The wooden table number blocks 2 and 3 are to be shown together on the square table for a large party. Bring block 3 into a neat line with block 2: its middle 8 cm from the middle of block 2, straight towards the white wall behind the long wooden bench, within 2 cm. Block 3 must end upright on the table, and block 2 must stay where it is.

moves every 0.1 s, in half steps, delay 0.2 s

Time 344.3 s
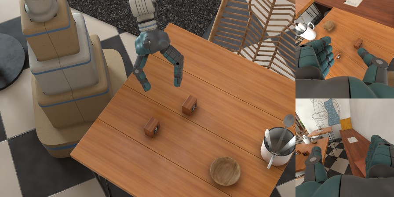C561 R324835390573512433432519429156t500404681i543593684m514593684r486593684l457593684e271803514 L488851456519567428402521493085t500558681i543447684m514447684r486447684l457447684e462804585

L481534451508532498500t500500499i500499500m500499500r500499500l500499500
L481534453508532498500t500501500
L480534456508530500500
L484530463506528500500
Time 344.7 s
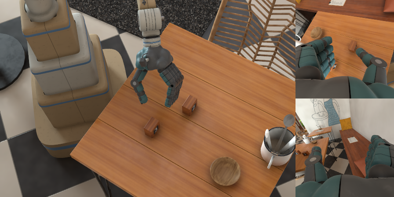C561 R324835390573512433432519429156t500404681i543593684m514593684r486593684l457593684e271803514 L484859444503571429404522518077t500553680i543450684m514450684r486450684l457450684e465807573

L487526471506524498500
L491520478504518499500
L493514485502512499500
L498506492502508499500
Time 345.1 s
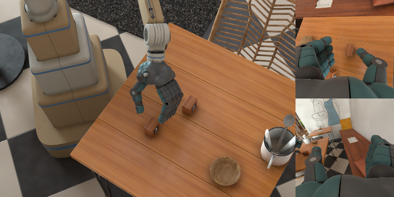C561 R324835390573512433432519429156t500404681i543593684m514593684r486593684l457593684e271803514 L480866436490574433410522537079t500554681i543449683m514449683r486449683l457449683e468808561

hold
L501498502
hold
hold
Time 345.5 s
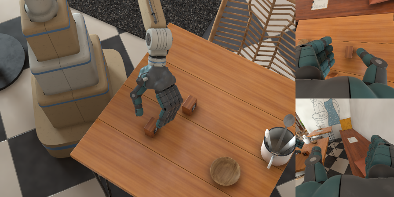C561 R324835390573512433432519429156t500404681i543593684m514593684r486593684l457593684e271803514 L480868434487575435412521542079t500554681i543449683m514449683r486449683l457449683e469809556

hold
hold
L501496502
L501494504
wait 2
L500502500t500499500i500501500m500501500r500501500l500501500
L497522497t500494500i500506500m500506500r500506500l500506500
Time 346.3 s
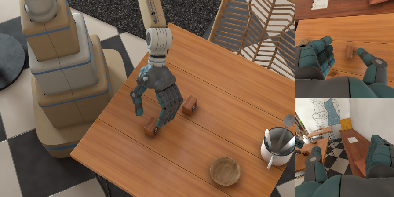C561 R324835390573512433432519429156t500404681i543593684m514593684r486593684l457593684e271803514 L480868434487575435412521542079t500554681i543449683m514449683r486449683l457449683e469809557

L495542491t500488500i500512500m500512500r500512500l500512500
L492554488t500488500i500512500m500512500r500512500l500512500
L492556488t500488500i500512500m500512500r500512500l500512500
L491550490t500488500i500512500m500512500r500512500l500512500
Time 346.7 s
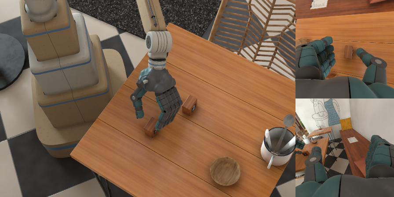C561 R324835390573512433432519429156t500404681i543593684m514593684r486593684l457593684e271803514 L479873433487575435412521542070t500550681i543454684m514454684r486454684l457454684e467809555

L494540494t500487500i500512500m500512500r500512500l500512500
L497530497t500487500i500512500m500512500r500512500l500512500
L498520501t500487500i500505500m500505500r500505500l500505500
L499508503t500494500i500505500m500505500r500505500l500505500
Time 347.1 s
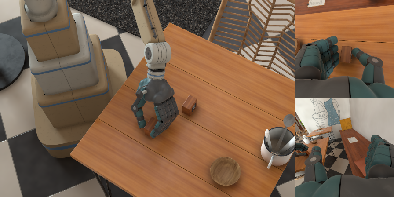C561 R324835390573512433432519429156t500404681i543593684m514593684r486593684l457593684e271803514 L478884431487575435412521542042t500537681i543469684m514469684r486469684l457469684e463811549

Lt500497498i500501499m500502499r500501499l500501499
Lt500493497i500504499m500505499r500504499l500505499
L501502504t500488495i500506498m500506498r500506498l500506498
L501484504t500487495m500506498r500506498l500506498
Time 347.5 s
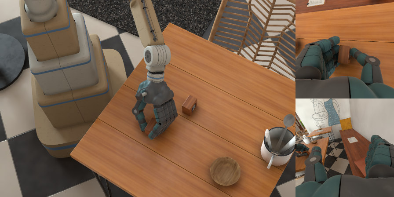C561 R324835391573512433432519429156t500404681i543593684m514593684r486593684l457593684e271803514 L477886430488574434412522542031t500531681i543474684m514474684r486474684l457474684e462811548

L501462504t500487496i500506498m500507498r500507498l500507498
L501450504
L499454504t500491498i500504499m500505499r500505499l500505499
L501470502t500490498i500505499
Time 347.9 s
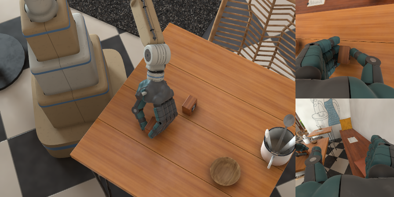C561 R324835390573512433432519429156t500404681i543593684m514593684r486593684l457593684e271803514 L478883430488575435412522542030t500530680i543475683m514475683r486475683l457475683e463811549

Lt500488497m500506499l500506499
Lt500486496i500506498m500506498r500506498l500506498
hold
L503496503
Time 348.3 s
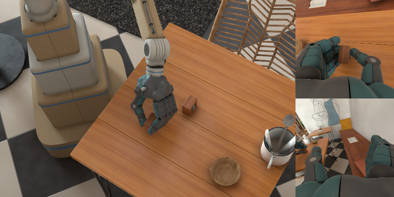C561 R324835390573512433432519429156t500404681i543593684m514593684r486593684l457593684e271803514 L478877430487575435412521542030t500531680i543475684m514475684r486475684l457475684e464811551

L519486507
L541478510
L562480512
L576488514
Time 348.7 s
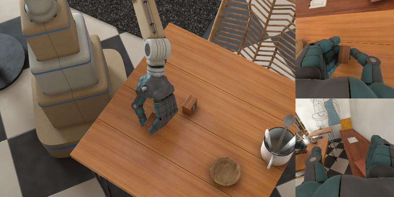C561 R324835390573512433432519429156t500404681i543593684m514593684r486593684l457593684e271803514 L479876431488575435412522542029t500531680i543476683m514476683r486476683l457476683e465810551

L574502515500498500500
L563516514
L547528511
L534534508t500490497i500503499m500504499r500503499l500504499
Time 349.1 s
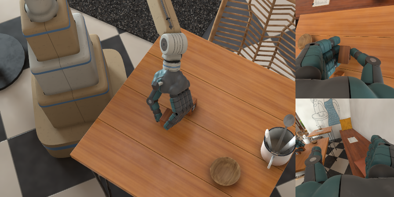C561 R324835390573512433432519429156t500404681i543593684m514593684r486593684l457593684e271803514 L494875433487575435411521541029t500531680i543476683m514476683r486476683l457476683e476805552

L517536507t500489497i500504499r500504499
L508534504t500488497i500505499m500505499r500505499l500505499
L501526502t500486496
L499518503500498500500m500506498l500506498
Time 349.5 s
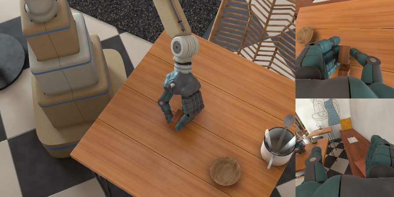C561 R325835390573512433432519429156t500404681i543593684m514593684r486593684l457593684e271803514 L501882435487575435411521541030t500531680i543475683m514475683r486475683l457475683e478804549

L499508503t500489497m500505499l500505499
Lt500490497i500504499r500504499l500504499
Lt500489497i500505499r500505499l500505499
Lt500487496m500506498l500506498
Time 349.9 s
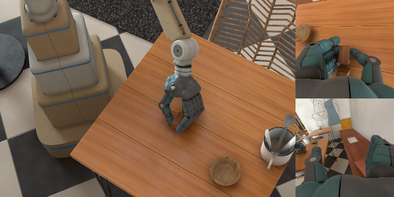C561 R324835390573512433432519429156t500404681i543593684m514593684r486593684l457593684e271803514 L502886435488574434411522540030t500531680i543475683m514475683r486475683l457475683e477805547

Lt500490497i500504499m500505499r500504499l500504499
L501504504t500497500i500501500m500501500r500501500l500501500
L501506504t500501500i500499500m500499500r500499500l500499500
Lt500501500i500498500m500498500r500498500l500498500
L501504502t500502500i500498500m500498500r500498500l500498500
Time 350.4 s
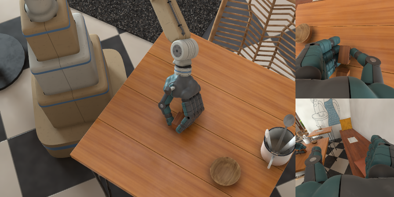C561 R324835390573512433432519429156t500404681i543593684m514593684r486593684l457593684e271803514 L502886435489575434411522540031t500531681i543475684m514475684r486475684l457475684e477805547

L501492504t500502500i500497500m500497500r500497500l500497500
L502474506t500506499i500492500m500492500r500492500l500492500
L502452506t500512500i500488500m500486500r500488500l500487500
L499440511t500515500i500484500m500484500r500484500l500484500
L501428516t500518500i500483500m500483500r500483500l500483500
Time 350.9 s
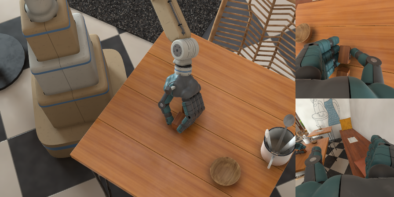C561 R325835390573512433432519429156t500404681i543593684m514593684r486593684l457593684e271803514 L502885435488575435411521540038t500534681i543471684m514471684r486471684l457471684e478804548

L503418522t500519500i500482500m500482500r500482500l500482500
L504414528t500520500i500482500m500482500r500482500l500482500
L506414534t500513500
L507422537
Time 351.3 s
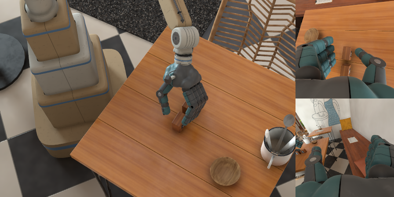C561 R324835390573512433432519429156t500404681i543593684m514593684r486593684l457593684e271803514 L502870438489575435411521540074t500551681i543451684m514451684r486451684l457451684e483801557

L507432537
L506450532
L503466522
L502482512
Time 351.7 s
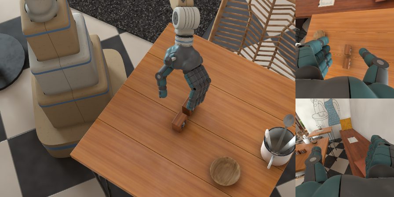C561 R325835390573512433432519429156t500404681i543593684m514593684r486593684l457593684e271803514 L504854446489575435411521540098t500563681i543439684m514439684r486439684l457439684e492792568

hold
hold
hold
hold
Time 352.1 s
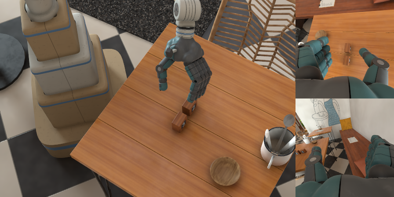C561 R325835390573512433432519429156t500404681i543593684m514593684r486593684l457593684e271803514 L504850448488575435411521540098t500563681i543439684m514439684r486439684l457439684e495788571

hold
hold
L497496503
hold
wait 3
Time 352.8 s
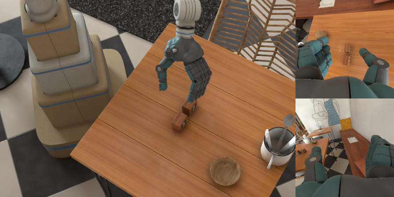C561 R325835390573512433432519429156t500404681i543593684m514593684r486593684l457593684e271803514 L504850449488575435411521541098t500563681i543439684m514439684r486439684l457439684e495788571

hold
hold
hold
hold
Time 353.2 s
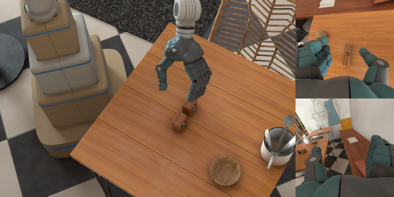C561 R325835390573512433432519429156t500404681i543593684m514593684r486593684l457593684e271803514 L504850449488575435411521541098t500563681i543439684m514439684r486439684l457439684e495788571

hold
hold
hold
hold
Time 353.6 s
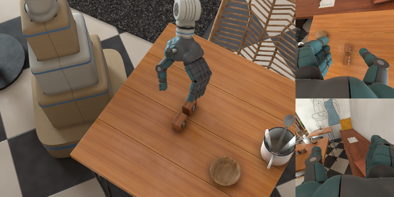C561 R325835390573512433432519429156t500404681i543593684m514593684r486593684l457593684e271803514 L504850448488575435411521541098t500563681i543439684m514439684r486439684l457439684e495788571

done
